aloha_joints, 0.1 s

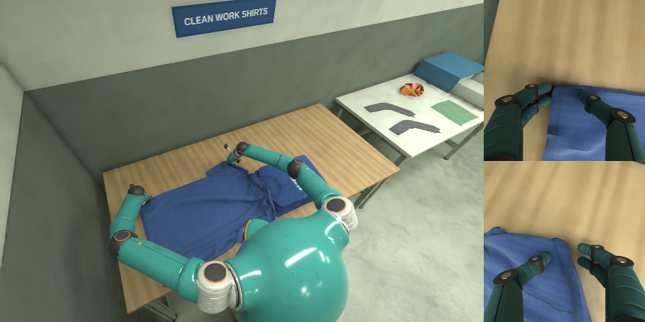R joints 72 30 -54 56 57 -58 104, 692 -120 29, 46 18 -87, 41 -91 3, 40, tips 0 -29 146, 12 28 147, -12 28 147. L joints 78 60 -86 64 -100 48 -56, 640 407 19, 38 10 -92, 11 -99 -7, 39, tips 0 29 145, 12 -27 146, -12 -28 146. Torso joints 476. Base. Camera -116 265 1099, 55 -34 -76, -48 -88 4
[1.358, 1.055, -1.506, 1.120, -1.745, 0.845, -0.983, 0.31, 0.000, 0.029, 0.145, 0.012, -0.027, 0.146, -0.012, -0.028, 0.146, 1.257, 0.529, -0.948, 0.975, 1.000, -1.006, 1.807, 0.31, 0.000, -0.029, 0.146, 0.012, 0.028, 0.147, -0.012, 0.028, 0.147, 0.476, 0.000, 0.000, 0.000]

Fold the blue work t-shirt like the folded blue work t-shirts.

[1.349, 1.043, -1.506, 1.101, -1.742, 0.838, -0.991, 0.32, 0.000, 0.029, 0.146, 0.012, -0.028, 0.147, -0.012, -0.028, 0.146, 1.256, 0.515, -0.949, 0.950, 0.998, -0.993, 1.797, 0.32, 0.000, -0.029, 0.146, 0.012, 0.028, 0.147, -0.012, 0.028, 0.147, 0.475, 0.000, 0.000, 0.000]
